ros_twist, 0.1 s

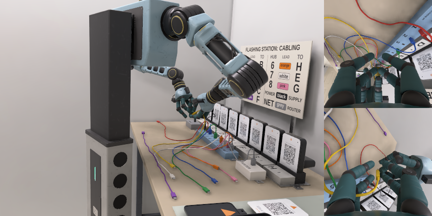R 319 -17 159, -1 79 -61, 0 61 79, 15, tips 19 -15 131, 19 16 131, -19 18 131, -19 -16 131. L 336 28 144, 0 -57 -82, 100 0 0, 15, tips 18 16 131, 19 -16 131, -19 -8 129, -19 8 129. Base. Camera -546 -959 407, 58 80 -18, 81 -58 3

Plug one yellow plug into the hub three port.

right_twist: {linear: {x: 0.000, y: 0.000, z: 0.000}, angular: {x: 0.00, y: 0.00, z: 0.00}}
right_gripper: {position: 0.006}
right_thumb: {thumb_x: 0.000, thumb_y: 0.015, thumb_z: 0.000}
right_index: {index_x: 0.000, index_y: -0.014, index_z: 0.000}
right_middle: {middle_x: 0.000, middle_y: -0.011, middle_z: 0.000}
right_ring: {ring_x: 0.000, ring_y: 0.014, ring_z: 0.000}
left_twist: {linear: {x: 0.000, y: 0.000, z: 0.000}, angular: {x: 0.00, y: 0.00, z: 0.00}}
left_gripper: {position: 0.015}
left_thumb: {thumb_x: 0.000, thumb_y: 0.000, thumb_z: 0.000}
left_index: {index_x: 0.000, index_y: 0.000, index_z: 0.000}
left_middle: {middle_x: 0.000, middle_y: 0.000, middle_z: 0.000}
left_ring: {ring_x: 0.000, ring_y: 0.000, ring_z: 0.000}
cmd_vel: {linear: {x: 0.000, y: 0.000}, angular: {z: 0.00}}
